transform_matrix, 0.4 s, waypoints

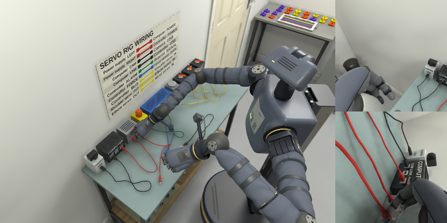R 688 -100 45, 45 -31 -84, 56 83 -1, 0, tips 16 36 124, 16 59 125, 7 45 63, -10 43 56, -22 42 51. L 500 262 382, 22 -41 -88, -91 -42 -3, 9, tips 16 -30 124, 15 -64 125, 6 -43 74, -10 -40 66, -22 -39 59. Base. Camera 493 768 1172, 2 -68 -73, -100 -4 0
right matrix: -0.694 0.562 0.450 0.688 0.466 0.827 -0.315 -0.100 -0.549 -0.008 -0.836 0.045; gripper: 0.000; thumb: 0.016 0.036 0.124; index: 0.016 0.059 0.125; middle: 0.007 0.045 0.063; ring: -0.010 0.043 0.056; little: -0.022 0.042 0.051
left matrix: 0.360 -0.906 0.221 0.500 -0.807 -0.421 -0.414 0.262 0.469 -0.030 -0.883 0.382; gripper: 0.009; thumb: 0.016 -0.030 0.124; index: 0.015 -0.064 0.125; middle: 0.006 -0.043 0.074; ring: -0.010 -0.040 0.066; little: -0.022 -0.039 0.059
base: 0.000 0.000 0.000

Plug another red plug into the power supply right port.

right matrix: -0.735 0.471 0.489 0.692 0.385 0.882 -0.271 -0.105 -0.559 -0.011 -0.829 0.045; thumb: 0.017 0.052 0.118; index: 0.019 0.043 0.119; middle: 0.007 0.045 0.062; little: -0.022 0.042 0.050
left matrix: 0.360 -0.906 0.221 0.500 -0.807 -0.421 -0.414 0.262 0.469 -0.029 -0.883 0.382; little: -0.021 -0.039 0.060
